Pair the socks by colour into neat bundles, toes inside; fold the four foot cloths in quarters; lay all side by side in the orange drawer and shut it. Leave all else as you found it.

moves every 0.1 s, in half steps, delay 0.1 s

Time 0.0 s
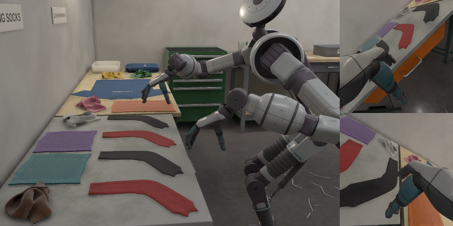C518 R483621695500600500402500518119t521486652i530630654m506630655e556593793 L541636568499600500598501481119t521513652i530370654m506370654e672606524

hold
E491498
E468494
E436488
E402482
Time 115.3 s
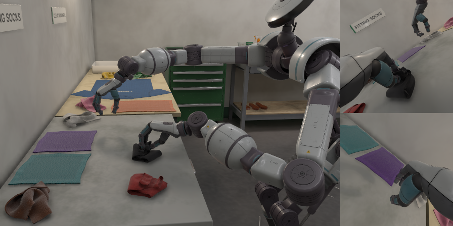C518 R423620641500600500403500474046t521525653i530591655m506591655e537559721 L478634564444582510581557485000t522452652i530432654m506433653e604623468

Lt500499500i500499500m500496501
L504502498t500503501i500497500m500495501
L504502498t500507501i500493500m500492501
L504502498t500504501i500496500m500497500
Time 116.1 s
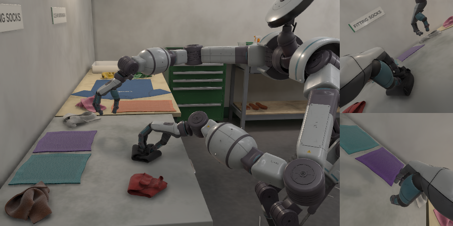C518 R423620641500600500403500474046t521525653i530591655m506591655e537559721 L480635564448585509583553485015t521460653i530425654m506424655e603622467

L502498498498500484500t500504500i500496500m500496500e473474493
L502498498498500484500t500501500i500499500m500499500
L506498499498500484500t500505500i500495500m500496500
L512500499496500481500t500501500i500499500m500499500
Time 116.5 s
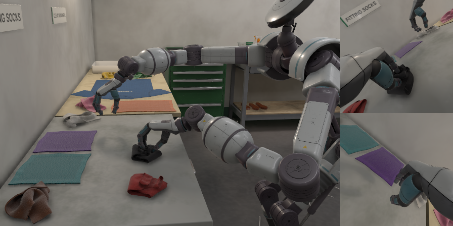C518 R423620641500600500403500474046t521525653i530591655m506591655e537559721 L481635564458590508589543485021t521463653i530421654m506421655e598617466

L517498496496500481500t500504500i500497500m500497500
L521498496496500479500t500501500i500499500
L525500495496500479500t500502500i500498500m500498500
L527500495496500479500
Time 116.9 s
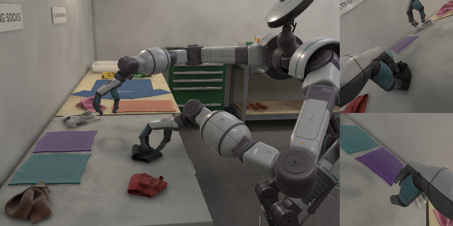C518 R423620641500600500403500474046t521525653i530591655m506591655e537559721 L486635563471596505594529483027t521465653i530419654m505418655e595613465

L525502497496500481500t500502500i500499500m500499500
L521500496498500486500i500499500m500499500e491482495
L516498498497500490500i500499500m500499500
L512492497499500492500t500501500i500498500m500499500
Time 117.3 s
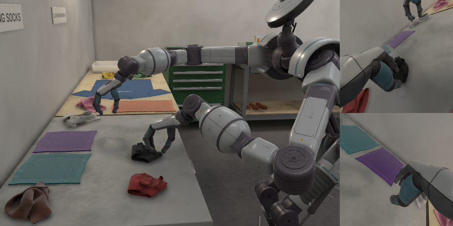C518 R423619641500600500403500474046t521525653i530591655m506591655e537559721 L491636562481598503597519483029t521467653i530417654m505417655e593610464

L508482499499500494500t500502500m500498500
L506468499499500494500
L506458501i500499500m500498500
L504454500500500498500t501502500i500498500
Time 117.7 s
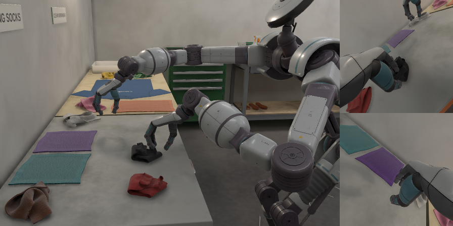C518 R423620641500600500403500474046t521525653i530591655m506591655e537559721 L493630561485599502597515483033t521469653i530416654m505415655e591607463

L502460498500500498500m500498500
L501468494
L497476488t500502500i500498500
L495480477m500499500e504478484
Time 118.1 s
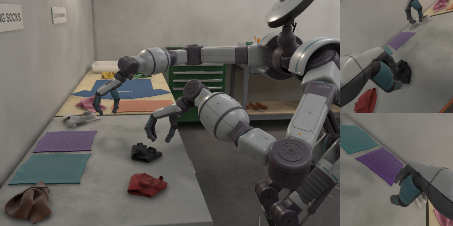C518 R423620641500600500403500474046t521525653i530591655m506591655e537559721 L493622560486599502598514483037t522470653i530414654m505413655e589604463

L491482461t500502500i500498500m500498500
L486480446500498500500
L484482436t500502500i500498500
L481486427500498500500m500499500
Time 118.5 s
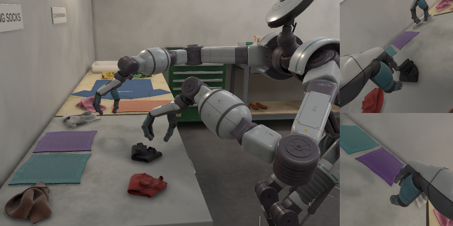C518 R423620641500600500403500474046t521525653i530591655m506591655e537559721 L490618550486599502598514484040t521472653i530411654m505411655e593599457

L478488417t500502500m500498500
L475490408500498500500i500499500e539468464
L474494400500496500500t500502500i500498500m500498500e541466465
L474496402e538472470
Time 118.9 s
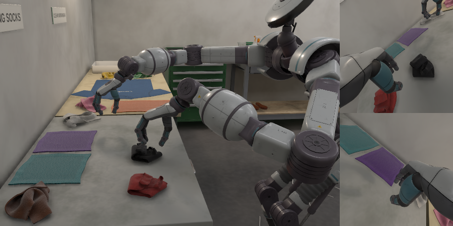C518 R423620641500600500403500474046t521525653i530591655m506591655e537559721 L485616530486599502598514485044t521474653i530410655m505409655e601593450

L483498438e524484483
L492500479
L498500500
hold
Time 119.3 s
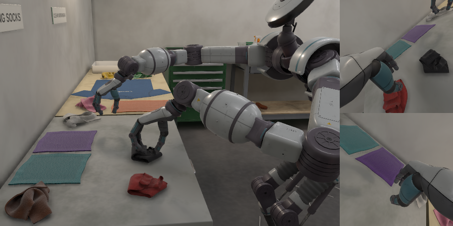C518 R423620641500600500403500474046t521525653i530591655m506591655e537559721 L483616522486599502598514486046t521475653i530409655m505409655e604591448

hold
hold
B504500500
B515500500
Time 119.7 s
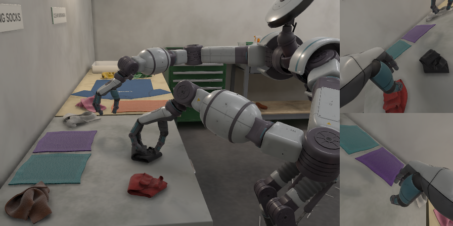C518 R422619641500600500403500474046t521525653i530591655m506591655e536559721 L483616522486599502598514486046t521475653i530409655m505409655e604591448

B530500500
B545500500
B554500500
B557500500
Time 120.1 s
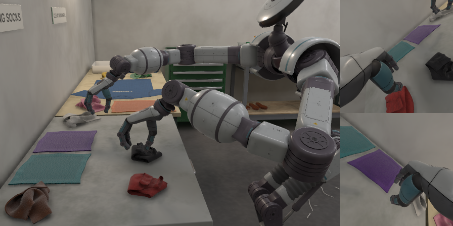C518 R405619639499600500403500474046t521525653i530591655m506591655e519559719 L465616520486599502598514486046t521475653i530409655m505409655e587591446

B553500500
B544500500
B531500500
B515500500
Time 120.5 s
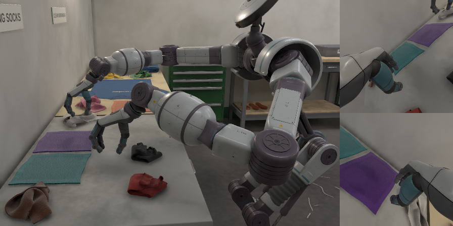C518 R385620636500600500403500474046t521525653i530591655m506591655e500559717 L445617518487599502598513486046t521475653i530409655m505409655e567591443

hold
hold
hold
hold
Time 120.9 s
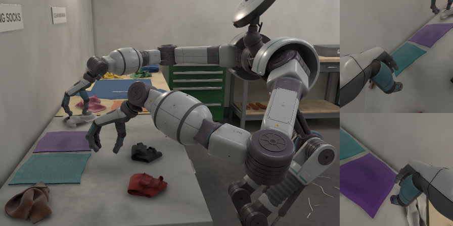C518 R386619637499600500403500474046t521525653i530591655m506591655e499559717 L446615518486599502598514486046t521475653i530409655m505409655e567591443

hold
hold
hold
hold
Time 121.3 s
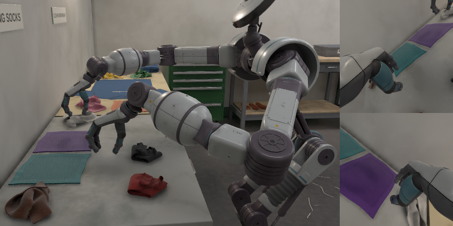C518 R385620636500600500403500474046t521525653i530591655m506591655e499559717 L445616518486599502598514486046t521475653i530409655m505409655e567591443

hold
R496504498t500499500m500501500 L471504527500498498500t500501500
R493508495i500501500 L443508556t500502500i500499500m501499500
R488512497 L431512570498498496500
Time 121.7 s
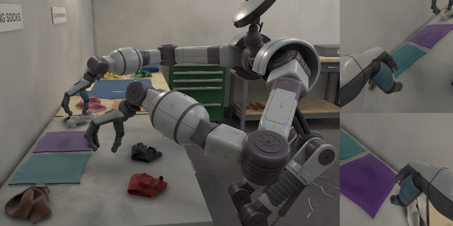C518 R385620636500600500403500474047t521525653i530591655m506592655e499559716 L440616523487599502598513487047t521476653i530408655m506408655e559594448

R488512497500498500500t500499500 L432512566498496496500m500499500
R491508495 L436510565498496496500
R493506493t500499500i500501500m500501499 L438510563m500499500e428510560
R493508493 L440512561500498498500e432506560
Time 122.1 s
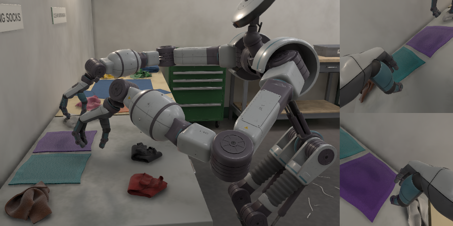C518 R382622635500600500404500473048t521524653i530592655m506592655e497560714 L425619537491600501599509489049t521477653i530408655m506407655e542598462

R493510495500498500500m500501500 L438512561500496498500e436506563
R493512495 L440514561498496498500e440506565
R491512495 L440514559498498498500e442502565
R491514495 L440516559500498498500e443500568
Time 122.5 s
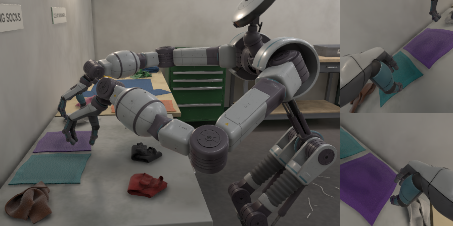C518 R381624634500600500404500472049t521524653i530593655m506593655e496561712 L412622550494600501599506491049t521477653i530408655m506407655e528598476

R491514493 L438516561500498498500
R491512493500498500500 L434516565498498498500
R491514495 L432518566498498498500
R491514495 L431518568500496498500
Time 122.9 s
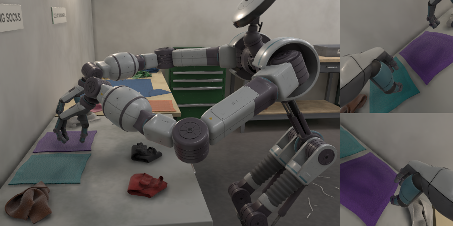C518 R379627632500600500404500472049t521524653i530593655m506593655e495563709 L399626564497600500600503492049t521477653i530408655m506407655e516597493

R491514493 L434518565500496498500
R491514491 L440520559498498498500e458482580
R493516495500498500500 L450522550e465482570
R495518495 L461524540500498500500e475490557
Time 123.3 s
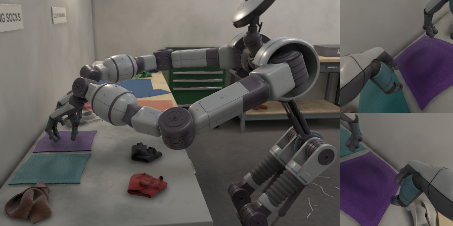C518 R377631631500600500404500471049t521524653i530593655m506593655e494565706 L386630577500600500600500494049t521477653i530408655m506407655e506594511

R496520498 L470526531
R498528498 L484530518
R498530498 L495532509
R500532498 L500536504
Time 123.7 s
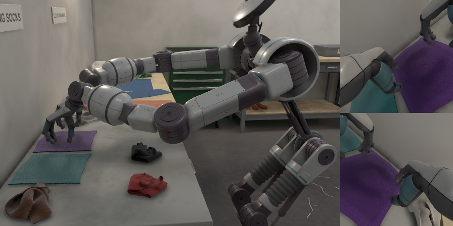C518 R376636631501600500404501471049t521524653i530593655m506593655e493567705 L382636581500600500600500495049t521477653i530408655m506407655e504594518

R500532500e502510498 L500534504
R500528502e500506498 L500526502
R500520500 L502520500
R502510500 L500510500
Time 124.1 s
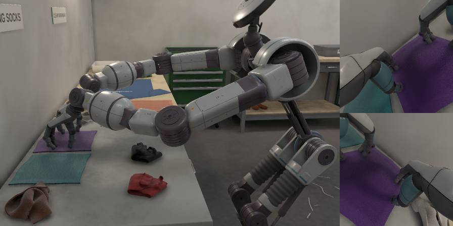C518 R376642630500600500404500471049t521523653i530593655m506593654e493569704 L382642582500600500600500495049t521477653i530408655m506407655e505597519

hold
Li499499500
Rt501499501i499500500
Rt501501500i499498500m500498500 Lt500499500i500501500m500502500
Rt501500500i500499500m499500500 Lt501497500m500501500
Rt501508499i500495499m500497499 Lt501490499i500507499m500504499
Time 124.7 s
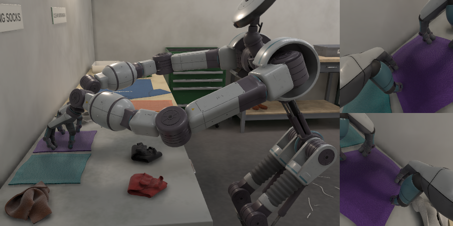C518 R376642630500600500404500471048t521524653i530592655m506592654e493569704 L382642582499600500600501495048t521476653i530408655m506408655e505597519

Rt501516498i500490499m500495499 Lt502483497i500511498m500506498
Rt502523495i500486497m501493498 Lt502479495i500514497m500508498
Rt502521495i500486497m500492499 Lt501481495i500513497m500508498
R500504502500500500500t501515496i500489497m500492499 Lt501487497i500510498m500507499
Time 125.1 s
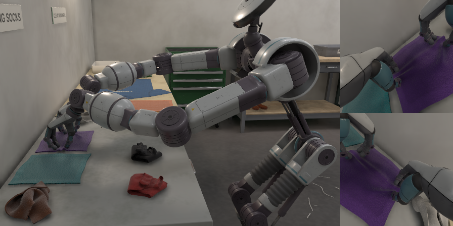C518 R376642630500600500404500471017t523545649i530579652m506585652e493570704 L382642582500600500600500495016t523455649i530422652m506416652e505597519

Rt500509498i500492499m500494500 Lt500492499i500507499m500506500
Ri500494499m500495499 Lm500504500
Rt500505499i500493499m500495500 Lt500495499i499505499m500505500
Rt500506499m500495500 Lt500495499i499506499m500504500
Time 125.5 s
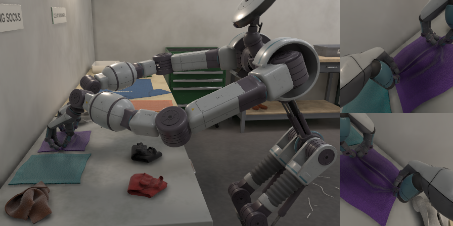C518 R376642630500600500404500471005t523551648i530574652m506578652e493570704 L382642582500600500600500495004t523449649i530427651m506422652e505597519

Rt500507499i500493499m500496500 L500502500t500494498i500507499m500504500
Rt500508498i499491498m500495499 Lt500493498i500507499m500504500
Rt500509497i499490497m500495499 Lt501491497i500508498m500505499
Rt500510496i500489497m500495499 Lt501490497i500509497m500505499
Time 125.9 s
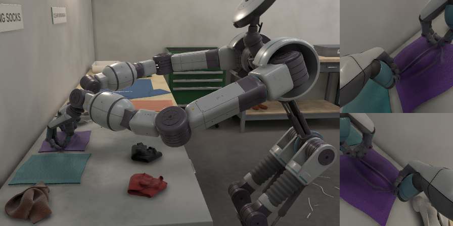C518 R376642630500600500404500471002t523551649i529573653m506574652e493570704 L382642582499600500600501495001t523449649i530428652m506426653e505597519

Rt500511496 Lt501489497i500510497m500505499
Rt500512496i500489496m500496499 Lt501488496
Ri499488496m500496499 Li499511497m500505499
Rt500513495m500495499 Lt501487495i499512496m500506498
hold
Rt501514495i500487496 Lt501486495i500512496
Rm500496498 Lm501506498
hold
Rt501515494i500486495m501495498 Lt501485495i499513496
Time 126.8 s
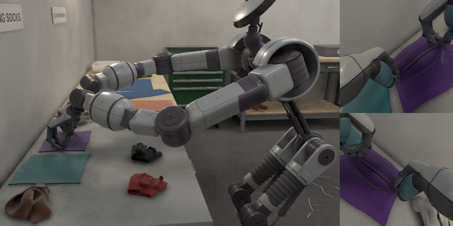C518 R376642630500600500404500471000t524551650i530572654m506570652e493570704 L382642582499600500600501495000t523448651i529430654m506428654e505597519

Lt501485494i499513495
Ri499486495 Lt501484494m500507497
Li500514495
hold
Rm500495499
R498506502t501516494
Lt501483493
Ri500486495
Rt501517494i500485495m500495498
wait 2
R500498502t500518493i499484494m500494498 L500498498
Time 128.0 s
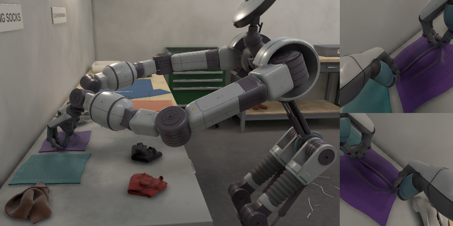C518 R376642630500600500404500471000t524551651i530571654m506569653e493570704 L382642582499600500600501495000t523449651i530430654m506429653e505597519

R500488502 L500488498
R498480502 L498480500m500507497
R500472500t501518493 L500472500
R500468500i499484494 L502468500
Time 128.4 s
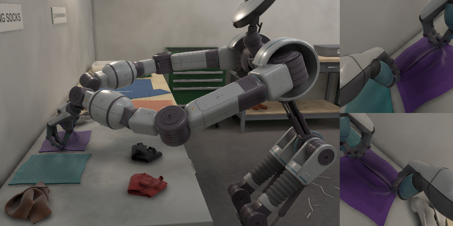C518 R376638630500600500404500471000t523552651i530570654m506567653e493568705 L382638582500600500600500495000t523449651i530431654m506430653e505596518

R500466500m500495498 L502466500
R500462500 L500464500e493476495
R502460500 L500460498
R502458500i499483493 L500456498
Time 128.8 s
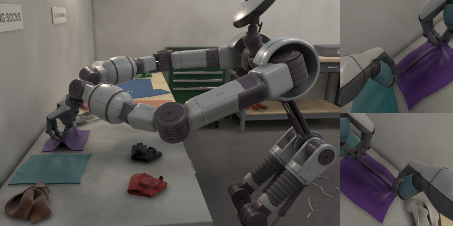C518 R376630630500600500404500471000t523552651i530570655m506567653e494564706 L382630582499600500600501495000t523449651i530431654m506430653e504591517

R504458500t501519492e499476506 L504458500
R502450500 L502452500
R502448502 L502448498
R504446502 L504444500
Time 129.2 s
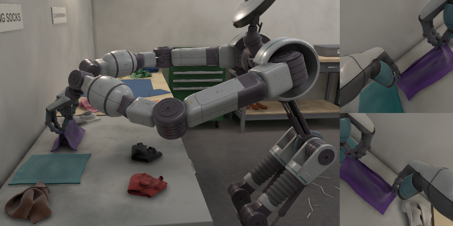C518 R377620630500600500404500471000t523552651i530570655m506566653e494560708 L382620582499600500600501495000t523449651i530431654m506430653e502588517

R504448500 L504448500
R502468500 L502466500
R500490500 L500490498
hold
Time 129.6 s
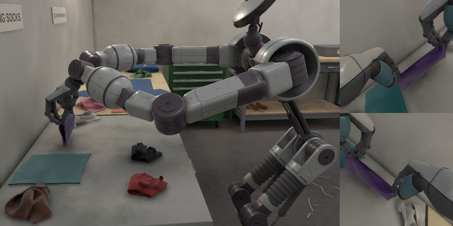C518 R378612631500600500404500471000t523552651i530570655m506566653e494557708 L383612582499600500600501495000t523449651i530431654m506430653e501585516

hold
hold
hold
hold
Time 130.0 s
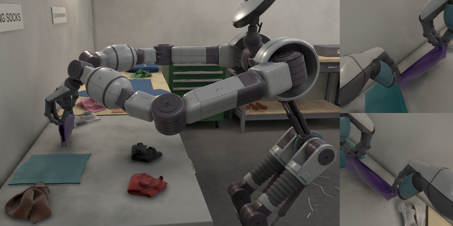C518 R377612631500600500404500471000t523552651i530570655m506566653e494557708 L383612582500600500600500495000t523449651i530431654m506430653e501585516

hold
hold
hold
hold
